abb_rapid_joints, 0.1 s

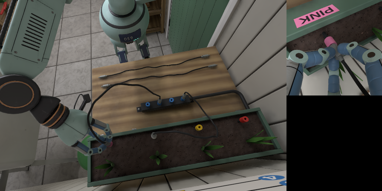R joints 28 46 50 39 66 -81, 670 -212 921, 41 35 -84, 64 54 54, 7, tips 0 -7 143, 13 7 147, -11 6 146. Torso joints 161. Base. Camera 747 -68 1353, -40 4 -92, 28 96 -8
MoveAbsJ [27.8,45.6,49.7,39.0,65.9,-80.6], vmax, fine, tool0;
g_MoveTo 7.0;
Set_thumb [0.0,-6.7,143.4];
Set_index [13.5,6.7,146.5];
Set_middle [-11.4,5.7,146.2];
Set_torso [160.7];
Set_base [0.0,0.0,0.0];

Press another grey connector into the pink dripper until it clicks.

MoveAbsJ [28.5,44.8,49.9,39.0,66.7,-80.9], vmax, fine, tool0;
g_MoveTo 13.9;
Set_thumb [0.0,-12.5,143.7];
Set_index [18.0,9.8,146.5];
Set_middle [-16.3,8.7,146.1];
Set_base [-0.1,0.0,0.0];
